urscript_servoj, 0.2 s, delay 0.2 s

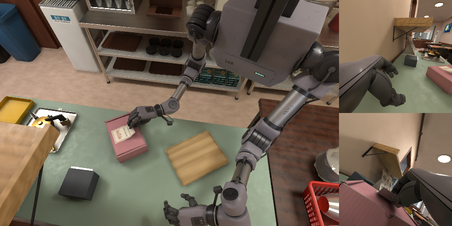R joints -26 8 103 -104 -37 116, 415 -347 103, 70 -43 -57, 49 -31 82, 0, tips 15 42 125, 21 56 126, 5 56 126, -11 50 120, -29 51 109. L joints 27 -9 87 46 -80 -9, 584 13 140, -18 -67 -72, -87 45 -20, 56, tips 15 -11 125, 24 -82 126, 5 -82 125, -14 -82 122, -36 -83 109. Torso joints 519. Base. Camera 683 54 885, -46 -31 -83, -56 83 0
servoj([-0.4620, 0.1464, 1.8018, -1.8183, -0.6465, 2.0182]) # right
rq_move(255) # right
set_thumb([0.015, 0.042, 0.125]) # right
set_index([0.021, 0.056, 0.126]) # right
set_middle([0.005, 0.056, 0.126]) # right
set_ring([-0.011, 0.050, 0.120]) # right
set_little([-0.029, 0.051, 0.109]) # right
servoj([0.4658, -0.1547, 1.5161, 0.7972, -1.4016, -0.1520]) # left
rq_move(107) # left
set_thumb([0.015, -0.011, 0.125]) # left
set_index([0.024, -0.082, 0.126]) # left
set_middle([0.005, -0.082, 0.125]) # left
set_ring([-0.014, -0.082, 0.122]) # left
set_little([-0.036, -0.083, 0.109]) # left
set_torso([0.519])
set_base([0.000, 0.000, 0.0000])

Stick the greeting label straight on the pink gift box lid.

servoj([-0.4620, 0.1466, 1.8026, -1.8169, -0.6461, 2.0166]) # right
rq_move(206) # right
set_thumb([0.015, 0.028, 0.124]) # right
set_index([0.022, 0.064, 0.126]) # right
set_middle([0.005, 0.064, 0.126]) # right
set_ring([-0.012, 0.060, 0.121]) # right
set_little([-0.031, 0.060, 0.109]) # right
rq_move(105) # left
set_index([0.023, -0.083, 0.126]) # left
set_little([-0.035, -0.083, 0.109]) # left
set_base([0.000, 0.000, 0.0001])
